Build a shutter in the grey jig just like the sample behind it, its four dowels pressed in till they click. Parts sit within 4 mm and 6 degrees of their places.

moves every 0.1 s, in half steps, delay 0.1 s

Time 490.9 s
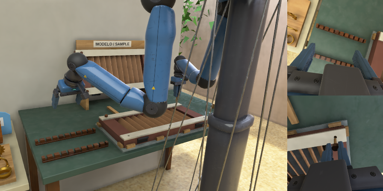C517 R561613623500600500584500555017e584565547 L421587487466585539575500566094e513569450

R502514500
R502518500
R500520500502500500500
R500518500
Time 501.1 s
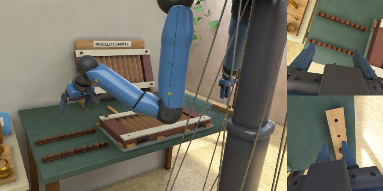C517 R648616636500600500584500555033e622549562 L436587472466585540576500566094e526569437

B473498500
B490499500
hold
hold
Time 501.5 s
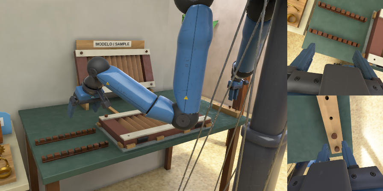C517 R656616628499600501584500555033e632549553 L444587465465585540576500565094e535569428

hold
R504496494500500500500
hold
R504498496
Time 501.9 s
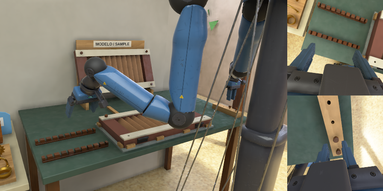C517 R654617630500600500584500555033e631549554 L443587466466585539576500565094e535569428

hold
hold
hold
R500514500
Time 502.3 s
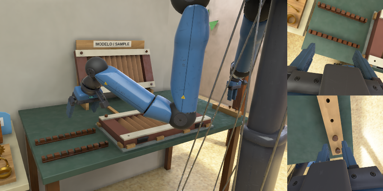C517 R655617629500600500584500555033e631549553 L443587466466585539576500565094e535569428

R502528498
R502538498
R500542502
R498540502
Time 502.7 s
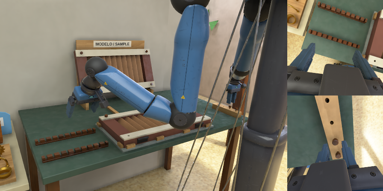C517 R655623629500600500584500555033e631548555 L443587465466585540576500565094e535569428

R498532502
R498516502
hold
hold
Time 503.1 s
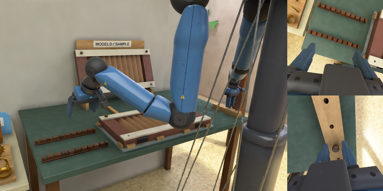C517 R654629630500600500584500555033e632546557 L443587466466585539576500565094e535569428

R502498498500500500468
hold
R500500500
hold
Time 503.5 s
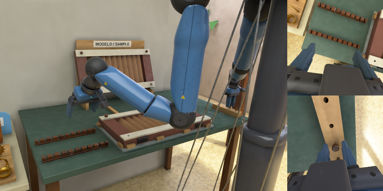C517 R655629630500600500584500555028e632546557 L443587466466585540576500565094e535569428

hold
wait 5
R502500500
hold
hold
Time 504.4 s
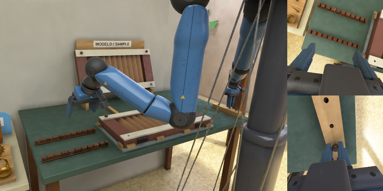C517 R655629630500600500584500555017e632546557 L443587466466585540576500565094e535569428

hold
R500478498
R500456498
R500442500
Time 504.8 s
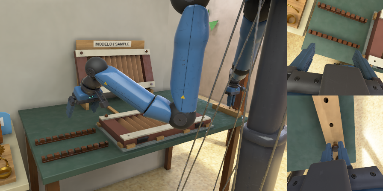C517 R655626630500600500584500555017e632547556 L443587466466585539576500565094e535569428

R496434498
R479438482
R458450467
R438474451
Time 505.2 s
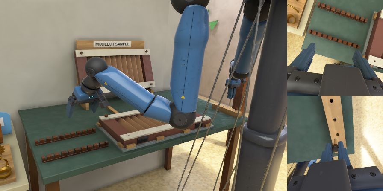C517 R652612627500600500584500555017e630551551 L443587466466585539576500565094e535569428

R423492438
R417500433
R415502433
R415502433
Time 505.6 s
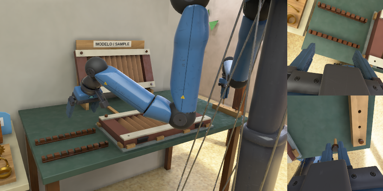C517 R635610614501600500584499555017e622560538 L443587466466585539576500565094e535569428

R415502433
R417502433
R417502433
R415502433
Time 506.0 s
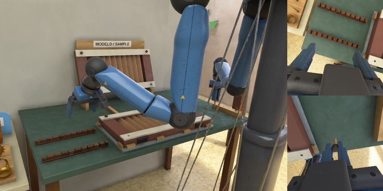C517 R616610599501600500584499555017e615566522 L443587466466585539576500565094e535569428

R415502433
R415502433
R417500433
R417500433
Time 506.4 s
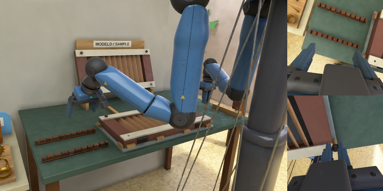C517 R597610585501600500584499555017e612569509 L443587466466585539576500565094e535569428

R417502433
R417502433
R415502433
R415502433
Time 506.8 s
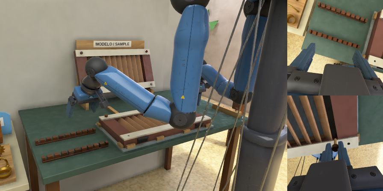C517 R579610570501600500584499555017e613569501 L443587466466585539576500565094e535569428

R415502433
R415500433
R415500435
R415502435
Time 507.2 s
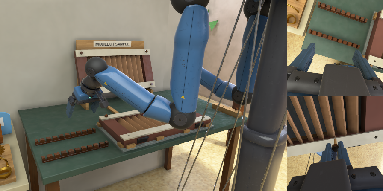C517 R560610555501600500584499555017e614569499 L443587466466585539576500565094e535569428

R417502433
R415500433
R415500433
R415502433
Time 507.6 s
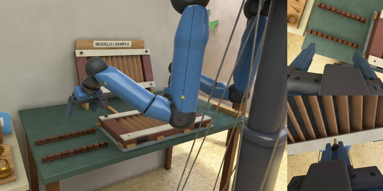C517 R541610541501600500584499555017e610569502 L443587466466585539576500565094e535569428

R415500433
R415500433
R415500433
R413500433
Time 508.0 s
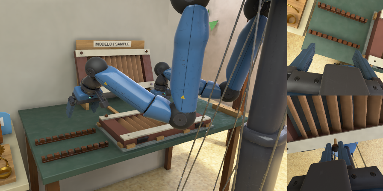C517 R523610526501600500584499555017e599568504 L443587466466585539576500565094e535569428

R413500433
R415500433
R415500433
R417500435
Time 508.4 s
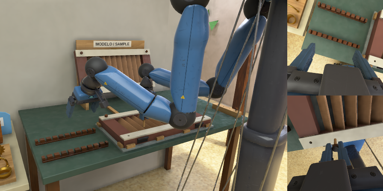C517 R504610511501600500584499555017e584564503 L443587466466585539576500565094e535569428

R424500442
R447508458
R470516476
R487512489
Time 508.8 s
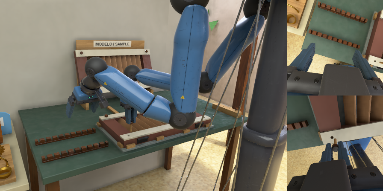C517 R490612500501600500584499555017e570558500 L443587466466585540576500565094e535569428

R496504496
hold
hold
R500510502502500500500
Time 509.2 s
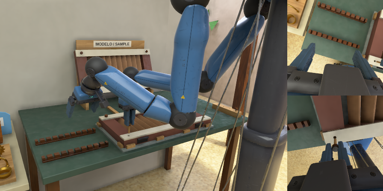C517 R489613500500600500584500555017e569557499 L443587466466585540576500565094e535569428

R498520502504500502500
R500524500
R500524500
R500522500
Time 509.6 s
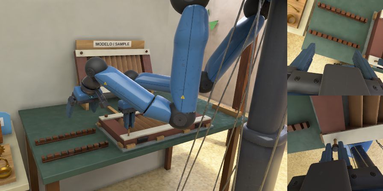C517 R489617500499600501584500555017e569558499 L443587466466585540576500565094e535569428

R500518500500500500511
hold
R500502500
hold
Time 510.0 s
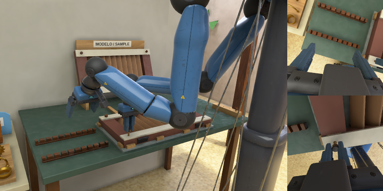C517 R489621500499600501584500555017e569557499 L443587466466585540576500565094e535569428

hold
hold
R500498500
R502486498498500500500
R502476498498500498472
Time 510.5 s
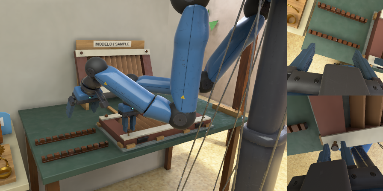C517 R489621500499600501584500555028e569557499 L443587466466585540576500565094e535569428

R500484498498500498500
hold
hold
hold
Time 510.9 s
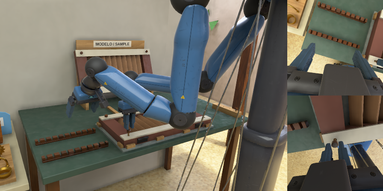C517 R489617499500600500584500555011e569557499 L443587466466585540576500565094e535569428

hold
R500500500
R500508500
R500518500
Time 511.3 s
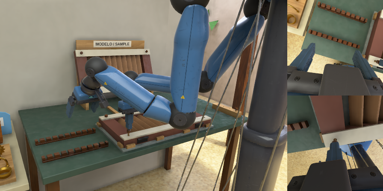C517 R489617499500600500584500555000e569557499 L443587466466585540576500565094e535569428

R502524500
R500524500
R502528500
R502530500
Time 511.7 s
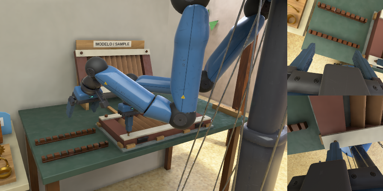C517 R489621499500600500584500555000e568557499 L443587466466585540576500565094e535569428

R502524500
R502514500
hold
hold
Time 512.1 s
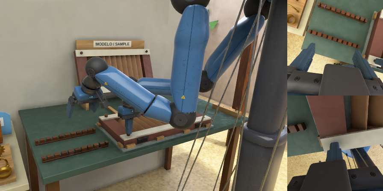C517 R489624499500600500584500555000e568557499 L443587466466585540576500565094e535569428

R502518500
R502526500
R502524500
hold
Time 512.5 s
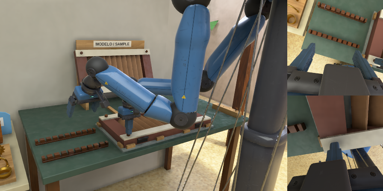C517 R489624499500600500584500555000e568557499 L444587466465585540576500565094e535569428

hold
R502510500
R502500500500500500528
R502496500
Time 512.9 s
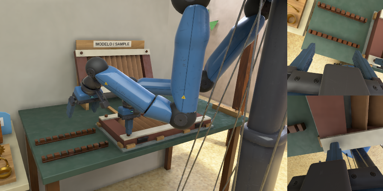C517 R489624499500600500584500555000e568557499 L443587466466585540576500565094e535569428

hold
hold
hold
hold
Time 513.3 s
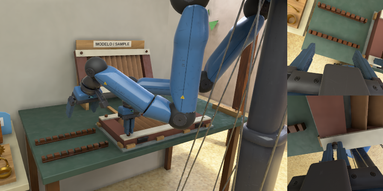C517 R489624499500600500584500555020e569557499 L443587466466585540576500565094e535569428

hold
hold
R500502500
R500508500
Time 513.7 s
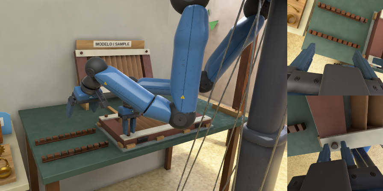C517 R489624499500600500584500555028e569557499 L443587466466585540576500565094e535569428

R500514498
R500510500
hold
hold
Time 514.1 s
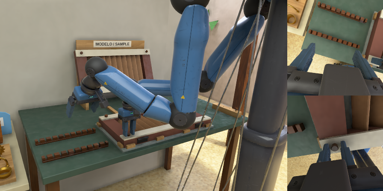C517 R489626499500600500584500555028e568557499 L443587466466585540576500565094e535569428

R500500500500500500472
hold
hold
hold
hold
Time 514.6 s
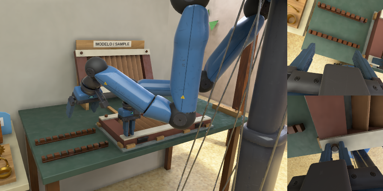C517 R489626499500600500584500555017e568557499 L443587466466585540576500565094e535569428

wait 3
R502496500
R502494500
hold
R500494500
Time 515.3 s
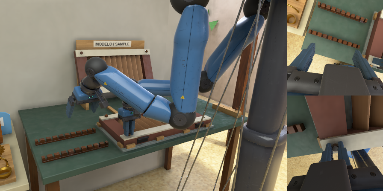C517 R489626499500600500584500555017e569557499 L443587466466585540576500565094e535569428

hold
hold
R500500500
R500504500500500500515
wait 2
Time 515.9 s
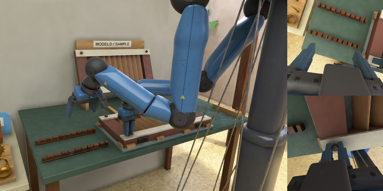C517 R489626499500600500584500555017e568557499 L443587466466585540576500565094e535569428

hold
hold
hold
R502496500
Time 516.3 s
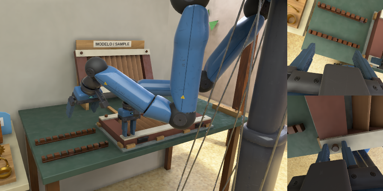C517 R489626499500600500584500555032e568557499 L443587466466585540576500565094e535569428

R502474500
R506454502
R525454516
R552466534
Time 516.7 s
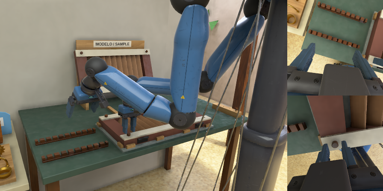C517 R489621500500600500584500555032e570558499 L443587466466585540576500565094e535569428

R570484550
R584496559
R588500559
R588502559
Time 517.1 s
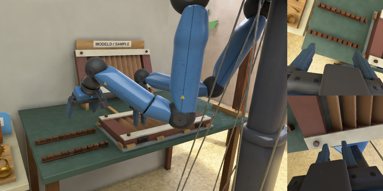C517 R504616510499600500584501555032e583564502 L443587466466585540576500565094e535569428

R588502559
R586502561
R586502561
R586500559
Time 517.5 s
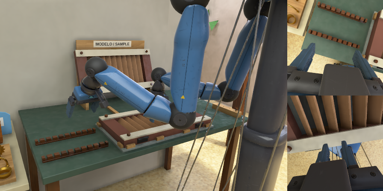C517 R523616523499600500584501555032e600568503 L443587466466585540576500565094e535569428

R588500559
R588502561
R586502561
R586502559
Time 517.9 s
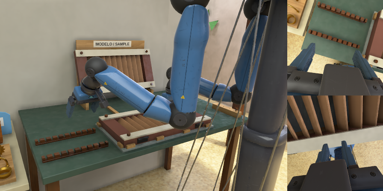C517 R542616536499600500584501555032e613569500 L443587466466585540576500565094e535569428

R586502559
R586500561
R586500561
R588502561
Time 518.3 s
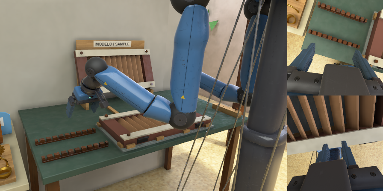C517 R561616549499600500584501555032e619569495 L443587466466585540576500565094e535569428

R588500561
R588500561
R586500561
R586502561
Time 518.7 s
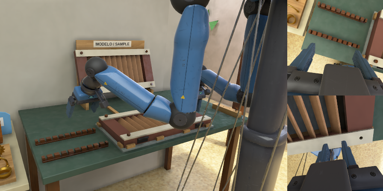C517 R581616563499600500584501555032e618569493 L443587466466585540576500565094e535569428

R585502563
R587500563
R588500561
R588500561
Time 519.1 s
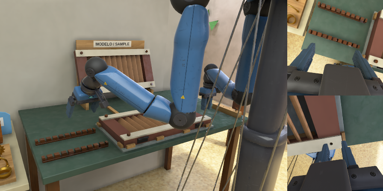C517 R600616576499600500584501555032e614569498 L443587466466585540576500565094e535569428

R588500561
R588500561
R587500563
R585500563
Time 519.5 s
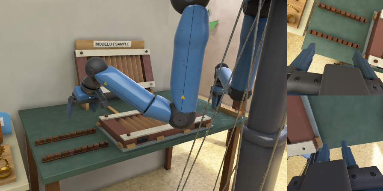C517 R619616589499600500584501555032e615569510 L443587466466585540576500565094e535569428

R587500563
R588500561
R586498561
R586498561
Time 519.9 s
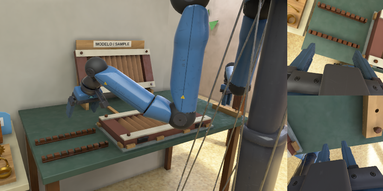C517 R638617603499600500584501555032e620565525 L443587466466585540576500565094e535569428

R584498559
R576498552
R559498541
R538498527
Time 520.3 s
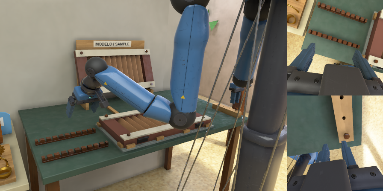C517 R657617615499600500584501555032e629558540 L443587466466585540576500565094e535569428

R519498513
hold
hold
hold
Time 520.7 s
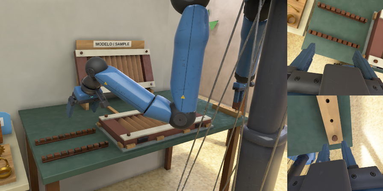C517 R662616619500600500584500555032e633555545 L443587466466585540576500565094e535569428

R498516500
R500532500
R500540500
R500542500
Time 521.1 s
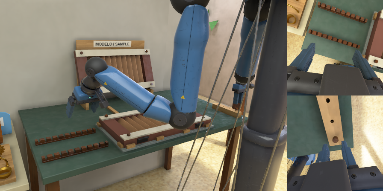C517 R662620619500600500584500555032e632555545 L443587466466585540576500565094e535569428

R498538500
R500530500
R500516500
hold
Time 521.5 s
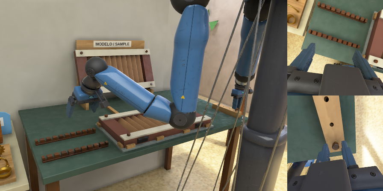C517 R662629619500600500584500555032e633554546 L443587466466585540576500565094e535569428

hold
R500500500500500500468
hold
hold
hold
